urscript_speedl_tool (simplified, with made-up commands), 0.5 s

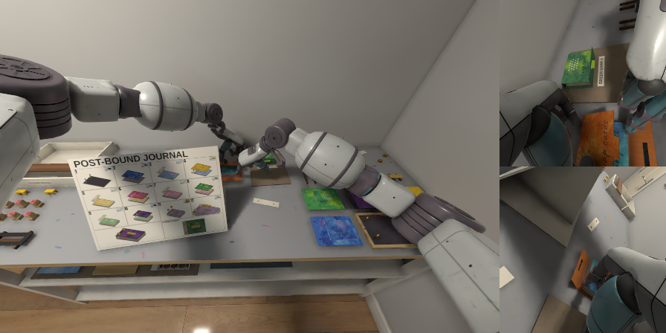R 12 523 531, 12 95 28, -99 10 8, 83, tips 21 -13 152, 23 127 154, 9 54 93. L -87 535 613, -15 96 -26, -80 -27 -53, 33, tips 24 -21 138, 24 -95 139, 8 -54 93. Base. Head 5 43. Camera 571, 0 68 73, 100 0 0

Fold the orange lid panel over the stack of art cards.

right: speedl(in_tool([0.042, 0.002, 0.049, -0.01, 0.06, -0.04]), a=5)
right: rq_move(77)
right: set_thumb([0.000, 0.000, 0.000])
right: set_index([0.000, 0.000, 0.000])
right: set_middle([0.000, 0.000, 0.000])
left: speedl(in_tool([0.000, 0.000, 0.000, 0.00, 0.00, 0.00]), a=5)
left: rq_move(186)
left: set_thumb([-0.001, -0.002, 0.001])
left: set_index([0.000, 0.000, 0.000])
left: set_middle([0.000, 0.000, 0.000])
set_base([0.000, 0.000, 0.000])
set_head([0.00, 0.00])
